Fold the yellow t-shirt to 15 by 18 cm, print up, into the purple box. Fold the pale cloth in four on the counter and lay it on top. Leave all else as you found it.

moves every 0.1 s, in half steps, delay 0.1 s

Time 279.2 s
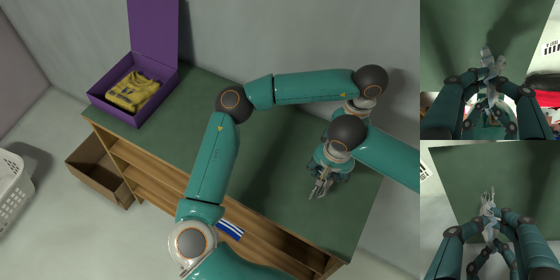C556 R564694346508599512416500554000t500494642i512507644m488505644e616648291 L574695364492599487585499447000t500506642i512492645m488493644e507654373

hold
hold
hold
hold
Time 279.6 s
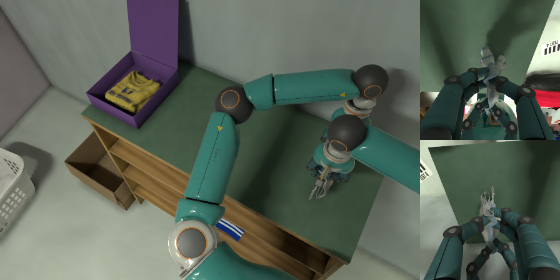C556 R564694346508599512416500554000t500494642i512507644m488505644e616648291 L574695364492599487585499447000t500506642i512492645m488493644e507654373

hold
hold
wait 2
R500504500 L498504501
R498510501 L498508501
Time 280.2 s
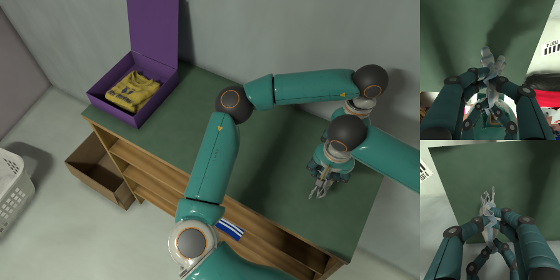C556 R564694346508599512416500554000t500494642i512507644m488505644e616648291 L574695364492599487585499447000t500506642i512492645m488493644e507654373

R497514503 L497512503
R497514503e497500503 L497514503
R495514504 L495514504
R493514504502498499500 L493514504
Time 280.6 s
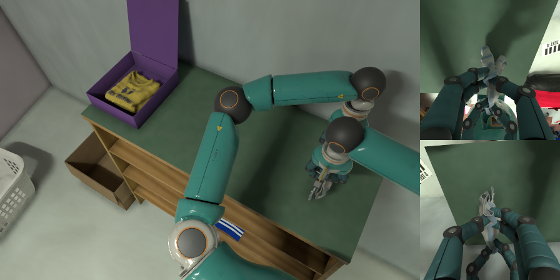C556 R563697346508599512416500554000t500494642i512507644m488505644e616649291 L574698365492599487584500447000t500506642i512492645m488493644e506656374

R491514505 L491514505
R491512508 L490514506
R486512509 L485512510
R482512513 L482510513
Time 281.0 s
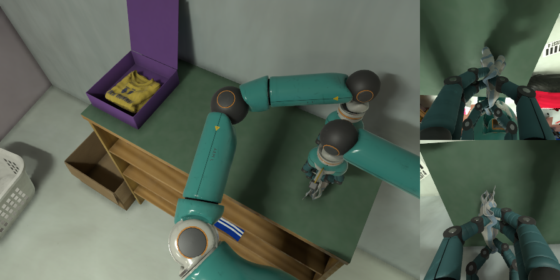C556 R562700347508599513415500553000t500494642i512507644m488505644e615650293 L572701366492599487585499447000t500506642i512492645m488493644e504657375

R479510512 L479510512502500499500
R479510512499500498500 L479512512500500497500
R479510512497502497500 L480510514
R478510514 L479510515497500497500
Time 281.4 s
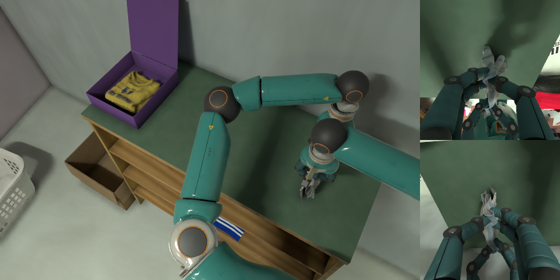C556 R557702350508599512415501553000t500494642i512507644m488505644e611651296 L568703368493599487585499447000t500505642i512492645m488493644e499658377

R478510514499500496500 L479510515497500497500
R478512514499500496500 L478512514497500497500
R479514512496500495500 L479514512496500495500
R481516511496502495500 L480516514498498494500
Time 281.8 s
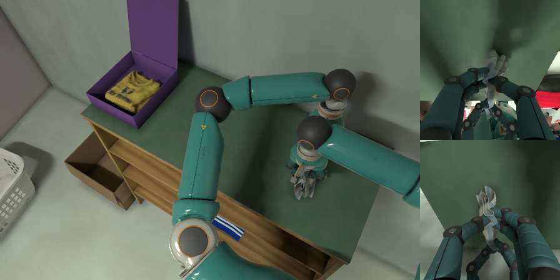C556 R553705353511599511416504554000t500494642i512507644m488505644e604652300 L563705371495599486584496447000t500506642i512492645m488493644e493660378

R481518511498502494500 L480518514498498494500
R482520513498500494500e465502514 L482520513495498494500
R482520513496500493500 L482520513495500494500
R481520511496502493500 L482520513496500495500
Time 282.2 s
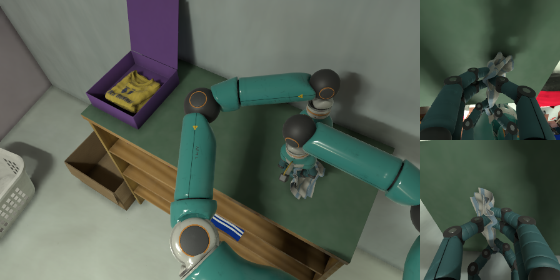C556 R548709356516598508416510554000t500494642i512507644m488505644e595654304 L559710374500598482585490448000t500505642i512492645m488493644e485664380

R482520510496502495500 L483518511496498493500
R482518510496500495500 L483518511496498493500
R482518510498500494500 L483518511498500494500
R482516510498500494500 L482518513496500495500
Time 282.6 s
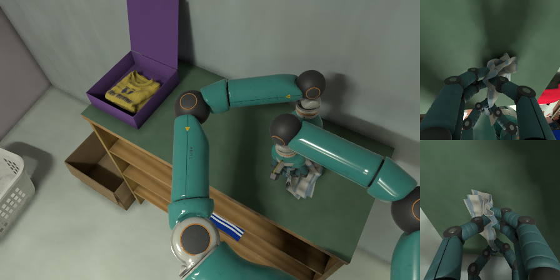C556 R545713358520598504417515554000t500494642i512507644m488505644e588656306 L555714376505598480585485449000t500506642i512492645m488493644e478666381

R482516510496502495500 L483516511495498494500
R484516509496502495500 L485516513496498495500
R486516509498500494500 L486516512498500494500
R486514509498500494500 L488514510498500494500e476498497
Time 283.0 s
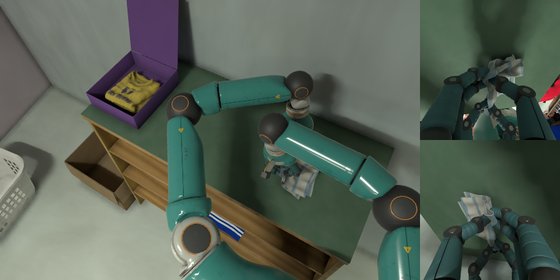C556 R542716360524597502419519555000t500494642i512507644m488505644e583658308 L552717378508597477584481450000t500506642i512492645m488493645e474668381

R485512507496500495500 L486512509496498495500e476500497
R487512506496500495500 L488510508
R490512506499500496500 L491512508497500497500
R490510506499502496500 L492510506499500496500
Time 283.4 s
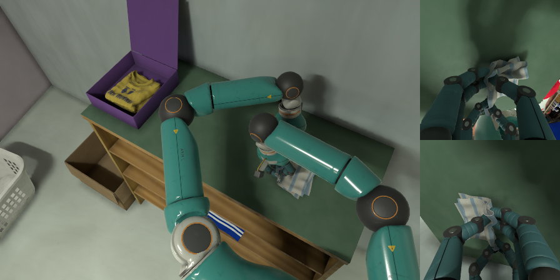C556 R539719362527596499419523554000t500494642i512507644m488505644e576661309 L549720380512596475584477451000t500506642i512492645m488493645e470669380

R491508505 L492508506499500496500
R493506504499500498500 L492506506497500497500
hold
hold
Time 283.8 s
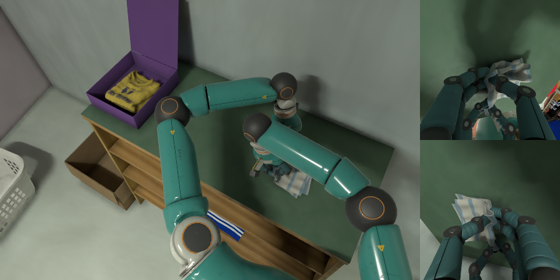C556 R537721363530596498420526555000t500494642i512507644m488505644e571663310 L547722381515595474583474451000t500506642i512492645m488493645e467670380

hold
R494502502497502497500t500519489i500484493m500484492 L497502503499498498500t500481488i500517492m500517492
R490502503496502495500t500518490i500486493m500485492 L492504506499498496500t500482490i500515493m500515493
R488504505496502493500t500512494i500490496m500490495 L490504506498498494500t500488494i500511496m500511496
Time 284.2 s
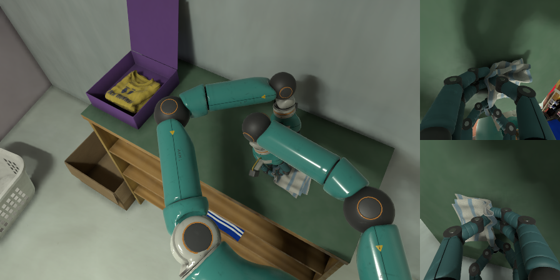C556 R537721363530595498421527555000t500494642i512507644m488505644e570664310 L547722381515595473583473452000t500506642i512492645m488493645e466670380

R488502505496502493500t500501500i500500501m500501499 L491504505495498494500t500500499i500501500m500501500
R490502503496500495500t500492503i500507502m500508502 L491502505496498495500t500509503i500495502m500494502
R491502505497500497500t500489503i500509502m500510502 L492502506497500497500t500511503i500492502m500492502
R494500505499502496500t500488503i500510502m500511502 L493502504497500497500t500512503i500491501m500490501
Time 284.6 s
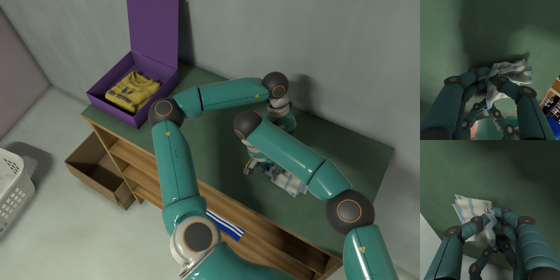C556 R534722364534594494422532554003t500490644i512510646m488510645e561667309 L545723383520594471583469454003t500510644i512490646m488490646e462671379

R493500504t500493502i500506501m500506501 L493504504t500506501i500495500m500494500
R494502505499500498500t500495500i500505500m500505500 L493502504497500497500t500505500i500495500m500495500
R494502505497500497500t500497500i500504500m500504500 L495502504t500503500i500496500m500496500
R494502505t500496500i500504500m500504500 L494500505499498498500t500504500i500495500m500495500
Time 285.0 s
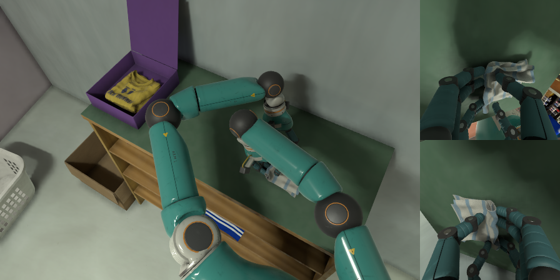C556 R533722365536593493423534555020t500481646i512518647m488518647e557668309 L544723383521593470582466454019t500519646i512483646m488483646e461671379

R491500505t500496500i500504500m500504500 L491500505500498497500t500504500i500496500
R488500508t500496500i500504500m500504500 L488500508502500499500t500504500i500495500m500496500
R486498509t500497500 L485500510t500504500m500496500
R488498508501500502500t500496500i500504500m500504500 L481498511500500503500t500504500i500496500m500496500
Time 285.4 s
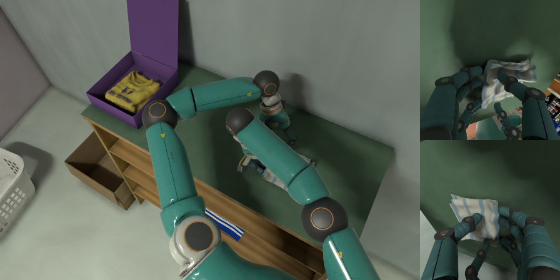C556 R531722366537593492424535555030t500476646i512523647m488523647e546673307 L542723385523593470582465454030t500524646i512477646m488477647e458671378

R490498506 L481498511501500504500i500497500m500497500
R494500502501498502500e483506496 L488498508
Re503498500
hold
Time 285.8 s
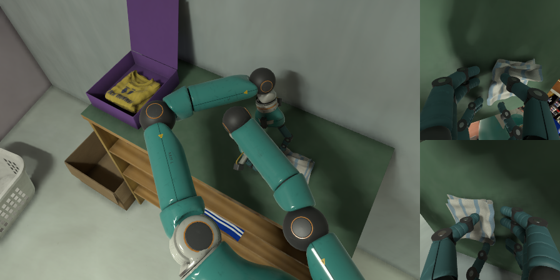C556 R529722367536593493423534554036t500473646i512526647m488526647e542675305 L538723387521593470583467454036t500527646i512474647m488474647e457671378

hold
R500498500501500502500 L500498500
R500494500503500503500i500501500m500501500 L500494500501502502500t500501500m500499500
R503492500504500505500 L501490502504502505500
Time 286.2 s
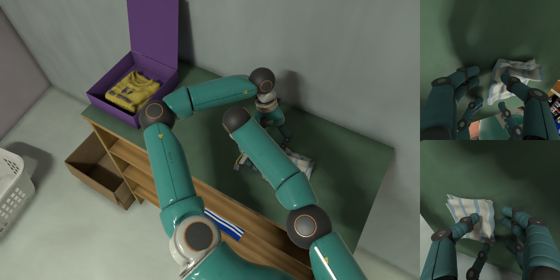C556 R529722367536593494423534554037t500472646i512526647m488526647e545673306 L538723387521593471583467454037t500527646i512474647m488474647e457671378

R500490500505500506500t500499500 L500490500504502505500i500499500
R502488499504498507500e542468504 L500490500502502506500
R500484497505498509500t500499500i500501500m500501500 L500488500502502506500t500501500m500499500
R502482499505500509500 L500486500505502506500i500499500
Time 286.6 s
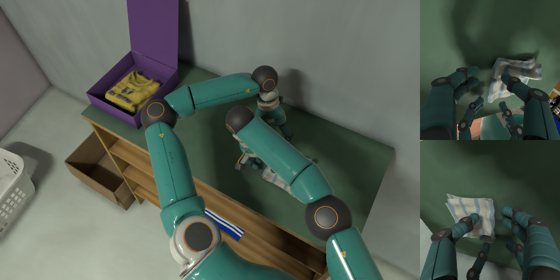C556 R529720367532595497421529555038t500472646i512527647m488527647e553667308 L538721387517595472583471452038t500528646i512473647m488473647e459670378

R500480497505500509500t500499500i500501500m500501500 L500486500506502508500t500501500i500499500m500499500
R502476493508498509500m500501500 L500484497505502509500i500499500m500499500
R505470488509498511500t500498500i500501500m500501500 L503482497505500509500t500501500i500498500m500498500
R509466482508498512500t500499500i500501500m500501500 L503480497506500508500t500501500m500499500
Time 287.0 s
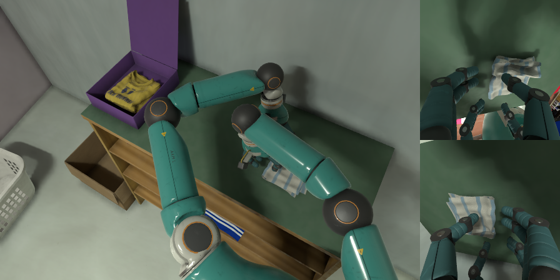C556 R529716366526597501419521555040t500471646i512528647m488528647e562661308 L538717387512596476584477450040t500529646i512472647m488472647e461669378

R510464478508498512500t500498500i500502500m500502500 L502480496508502509500t500502500m500498500
R514464473508498512500t500499500 L503484495508502509500m500499500
R521464469508498512500 L505488493508502509500t500501500
R528464465503498510500 L504492492506502508500
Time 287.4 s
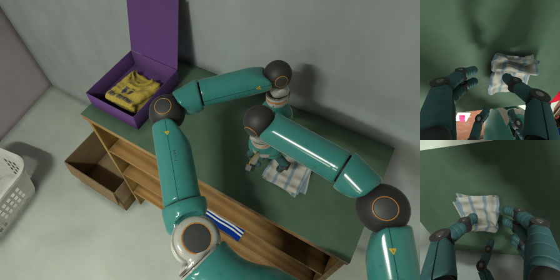C556 R531708362518598508417510555043t500469646i512530647m488530647e576654307 L539714386505598481584485448043t500531646i512471647m488470647e465667379

R536464459502498509500e569468476 L502494490507502505500
R544466450502500506500e575466468 L500496487508500504500
R549468443501500504500e578474465 L500496484508500504500
R553472442500498506500e578480463 L501498483507500505500
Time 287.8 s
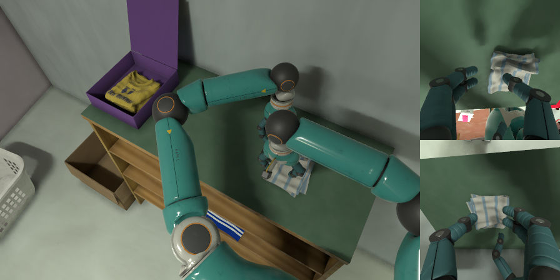C556 R540699352511599512416503554044t500469646i512530647m488530647e596646299 L539712384501599487585493447044t500531646i512471647m488470647e466665379

R553478445500498506500 L501500483507502505500
R551484446500500506500 L500500484507502502500
R548488449498500504500 L500502484506500498500
R547490453498500504500 L498504486506500498500
